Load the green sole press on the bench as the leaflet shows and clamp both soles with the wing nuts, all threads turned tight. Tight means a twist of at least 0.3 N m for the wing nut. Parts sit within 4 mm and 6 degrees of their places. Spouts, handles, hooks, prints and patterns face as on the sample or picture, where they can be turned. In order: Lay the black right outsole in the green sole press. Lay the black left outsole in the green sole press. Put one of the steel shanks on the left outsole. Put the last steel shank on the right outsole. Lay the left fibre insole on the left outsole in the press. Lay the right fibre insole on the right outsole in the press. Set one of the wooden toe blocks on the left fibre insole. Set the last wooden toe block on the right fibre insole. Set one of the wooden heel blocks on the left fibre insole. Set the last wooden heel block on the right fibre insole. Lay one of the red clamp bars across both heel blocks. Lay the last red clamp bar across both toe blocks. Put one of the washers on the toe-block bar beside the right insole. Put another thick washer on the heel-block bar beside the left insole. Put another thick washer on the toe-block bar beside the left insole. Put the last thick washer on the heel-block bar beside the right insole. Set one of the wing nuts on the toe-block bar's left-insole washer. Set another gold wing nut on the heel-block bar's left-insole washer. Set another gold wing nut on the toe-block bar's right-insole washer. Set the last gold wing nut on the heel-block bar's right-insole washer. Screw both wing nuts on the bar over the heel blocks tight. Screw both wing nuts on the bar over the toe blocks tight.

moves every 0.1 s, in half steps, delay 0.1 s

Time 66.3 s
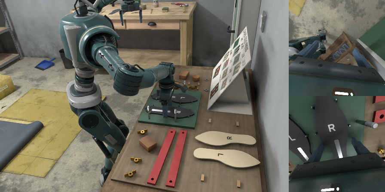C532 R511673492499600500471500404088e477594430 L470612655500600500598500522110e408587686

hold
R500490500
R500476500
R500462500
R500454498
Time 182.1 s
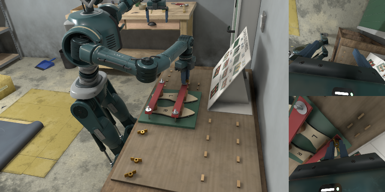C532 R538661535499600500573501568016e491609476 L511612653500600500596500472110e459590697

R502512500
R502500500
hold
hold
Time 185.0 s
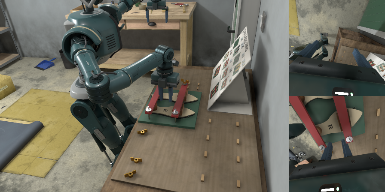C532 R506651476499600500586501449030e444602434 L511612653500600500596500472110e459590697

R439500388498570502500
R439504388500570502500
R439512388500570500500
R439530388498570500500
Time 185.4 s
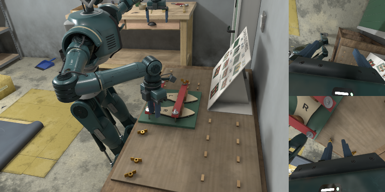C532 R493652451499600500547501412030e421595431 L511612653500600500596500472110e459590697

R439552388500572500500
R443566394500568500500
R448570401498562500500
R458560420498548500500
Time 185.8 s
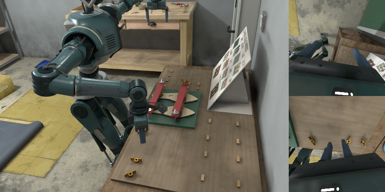C532 R480666427499600500496500400030e408590432 L511612653500600500596500472110e459590697

R472542448498530500500
R485522474500516500500
R495508491500506500500
hold
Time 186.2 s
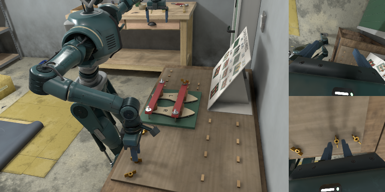C532 R476672420499600500481500402030e407589432 L511612653500600500596500472110e459590697

hold
hold
hold
R502498502
R504498502
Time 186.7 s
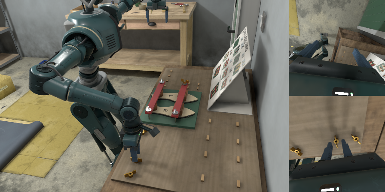C532 R476671420499600500481500402030e407589432 L511612653500600500596500472110e459590697

hold
hold
R500502500
R498510502500504500500
R496518503500506500500
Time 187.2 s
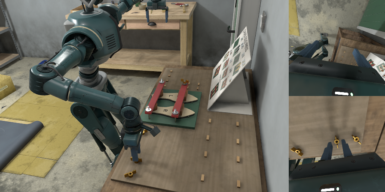C532 R476672420499600500481500402030e408589432 L511612653500600500596500472110e459590697

R498528504500506500500
R498534502500508500500
R500526500
R500516500
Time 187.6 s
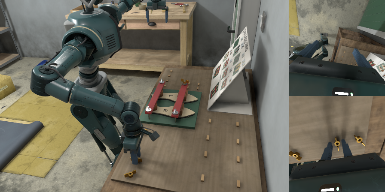C532 R475678421499600500475500403030e409591432 L511612653500600500596500472110e459590697

hold
hold
hold
R498502500500500500478
hold
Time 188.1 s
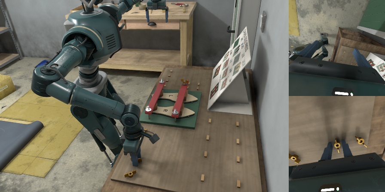C532 R476679421499600500475500403030e409591432 L511612653500600500596500472110e459590697

hold
hold
hold
hold
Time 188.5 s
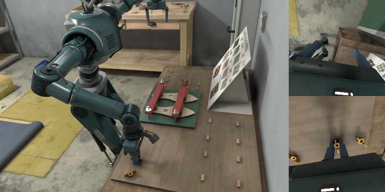C532 R475679421499600500475500403017e409591432 L511612653500600500596500472110e459590697

R500494500
R501480504
R506458519500504500500
R512434546500508500500
R521420575500514500500
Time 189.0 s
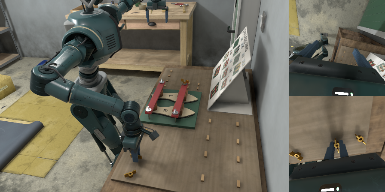C532 R476672424499600500473500404017e407589432 L511612653500600501596500472110e459590697

R528420602500520500500
R533428621500524500500
R534444629502526502500
R536466631502526502500
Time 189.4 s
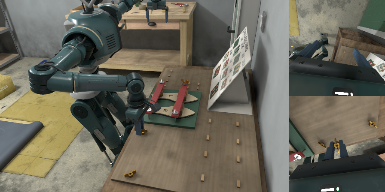C532 R483656447499600499459499409017e412591432 L511612653500600501596500472110e459590697

R536488629502526500500e588540493
R537498627500526498500e597540500
R536500629500526500500e616538510
R537502627502526500500e622542523
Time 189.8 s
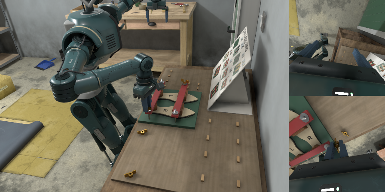C532 R490653476499600499442499419017e434600432 L511612653500600501596500472110e459590697

R537500627502526500500e625540536
R534500631502526500500
R536500629500526500500
R536500629500526500500
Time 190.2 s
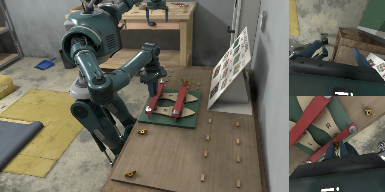C532 R498653504498600499428498431017e462609444 L511612653500600501596500472110e459590697

R536500631502526498500e612510590
R533504625502524498500e597492593
R532508617502522500500e581496593
R527512594502518500500
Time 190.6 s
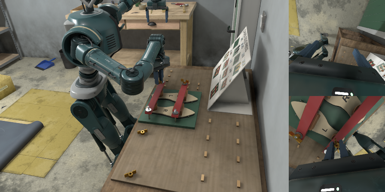C532 R505654532499600499416498446017e484609464 L511612653500600501596500472110e459590697

R518514565502512500500
R508510533502508498500
R503504510
R500500502500500500500
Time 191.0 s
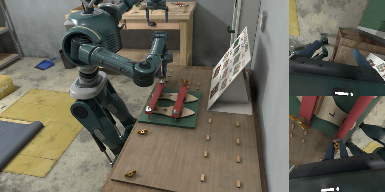C532 R509656544499600500412499453017e489611472 L511612653500600501596500472110e459590697

hold
hold
hold
R500500498
hold
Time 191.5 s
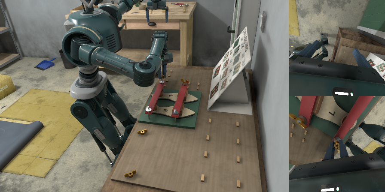C532 R509656544499600500412499453017e489611472 L511612653500600500596500472110e459590697

R500500498
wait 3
R498502500
R496504501
R498508502
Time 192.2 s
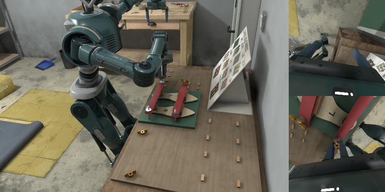C532 R509656543499600500412499453017e489611472 L511612653500600500596500472110e459590697

R500510502
R500510500
R500510500
R500512500
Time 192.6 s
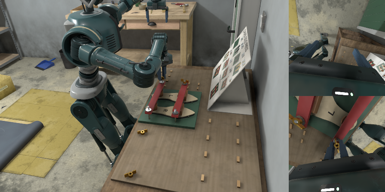C532 R508658544499600500412499453017e488612472 L511612653500600500596500472110e459590697

R500512500
R500510500
R500510500
R500512498
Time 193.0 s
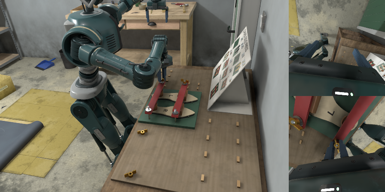C532 R508661544499600500412499453017e488613472 L511612653500600500596500472110e459590697

R500512498
R500500500
hold
hold
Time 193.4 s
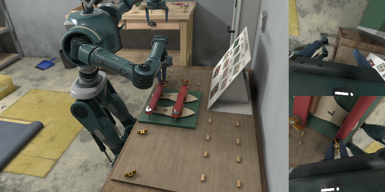C532 R508661544499600500412499453017e488614472 L511612653500600500596500472110e459590697

hold
hold
hold
R500500498500500500514
hold
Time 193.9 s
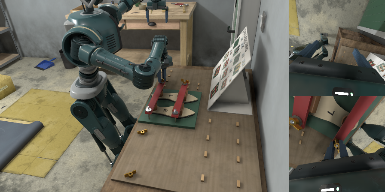C532 R508661544499600500412499453019e488613472 L511612653500600500596500472110e459590697

hold
hold
hold
R500490500
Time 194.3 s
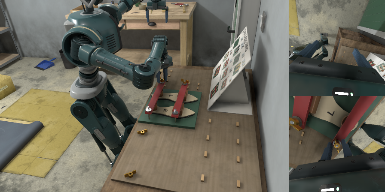C532 R508661544499600500412499453031e488613472 L511612653500600500596500472110e459590697

R500478500
R500462500
R498452500
R496462487500496500500
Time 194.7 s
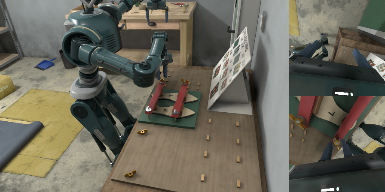C532 R508653544499600500412499453031e489610472 L511612653500600500596500472110e459590697

R491482473500492500500e489478472
R485494442500482500500e471468444
R477500410500472500500e446476419
R469500391500468500500e423486406
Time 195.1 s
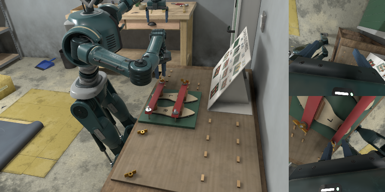C532 R505651531499600500419499442031e482605460 L512612653500600500596500472110e459590697

R466500381500464500500
R467500377500462500500
R465502375498460502500
R467502377498462502500
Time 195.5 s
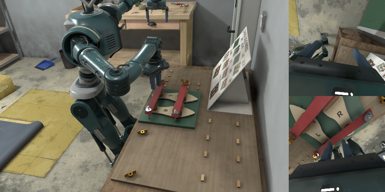C532 R498651505499600500438500421031e459602441 L511612653500600500596500472110e459590697

R467500375498462500500
R465500375500462500500
R465500377500460500500
R467500375498460502500
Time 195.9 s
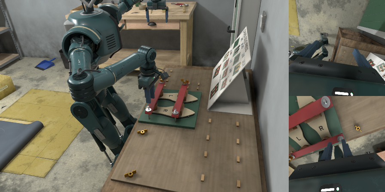C532 R490651477499600501463500407031e431597431 L511612653500600500596500472110e459590697

R467500375498462502500
R467500377500462500500
R467500377500460500500
R467506377498460500500
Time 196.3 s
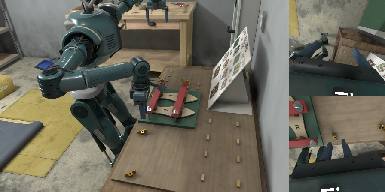C532 R482651446499600500495500400031e411591432 L511612653500600500596500472110e459590697

R467514377498460500500
R467534377500460500500
R467556377500462500500e481498504
R468570383498464500500e498506500
